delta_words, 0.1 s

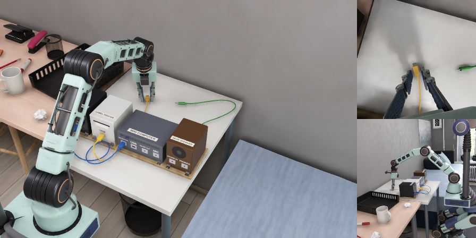R -97 1041 1313, 3 98 19, 100 -5 5, 28. Base. Camera 1815, 2 66 75, 100 -4 0

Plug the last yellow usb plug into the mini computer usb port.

R down 4 away 1 tipnear 2 tipleft 1 close 12
